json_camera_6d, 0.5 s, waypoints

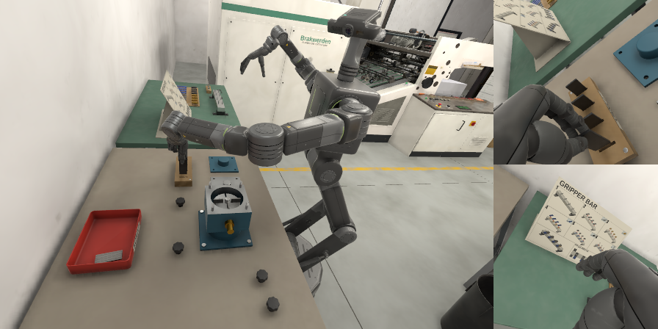R 34 -489 1269, -13 83 54, -99 -12 -5, 96, tips 15 -12 123, 21 106 124, 4 106 125, -13 107 122, -28 104 102. L -256 -20 940, -14 83 54, 20 56 -81, 0, tips 15 -40 125, 24 -54 126, 6 -55 125, -10 -40 58, -21 -40 52. Base. Camera 641, 13 -83 -54
{"right": {"position": [0.034, -0.489, 1.269], "rotation": [-0.022, 0.543, -0.840, -0.991, -0.120, -0.051], "gripper": 0.096, "thumb": [0.015, -0.012, 0.123], "index": [0.021, 0.106, 0.124], "middle": [0.004, 0.106, 0.125], "ring": [-0.013, 0.107, 0.122], "little": [-0.028, 0.104, 0.102]}, "left": {"position": [-0.256, -0.020, 0.940], "rotation": [0.970, 0.001, 0.243, 0.201, 0.557, -0.806], "gripper": 0.000, "thumb": [0.015, -0.040, 0.125], "index": [0.024, -0.054, 0.126], "middle": [0.006, -0.055, 0.125], "ring": [-0.010, -0.040, 0.058], "little": [-0.021, -0.040, 0.052]}, "base": [0.000, 0.000, 0.000]}

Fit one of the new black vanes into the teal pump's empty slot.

{"right": {"position": [0.034, -0.488, 1.269], "rotation": [-0.022, 0.543, -0.840, -0.991, -0.120, -0.051], "gripper": 0.096, "thumb": [0.015, -0.012, 0.123], "index": [0.021, 0.106, 0.124], "middle": [0.004, 0.106, 0.125], "ring": [-0.013, 0.107, 0.122], "little": [-0.028, 0.104, 0.102]}, "left": {"position": [-0.255, -0.026, 0.937], "rotation": [0.970, 0.000, 0.241, 0.200, 0.557, -0.806], "gripper": 0.000, "thumb": [0.017, -0.055, 0.119], "index": [0.022, -0.045, 0.123], "middle": [0.005, -0.049, 0.122], "ring": [-0.010, -0.043, 0.056], "little": [-0.021, -0.041, 0.051]}, "base": [0.000, 0.000, 0.000]}
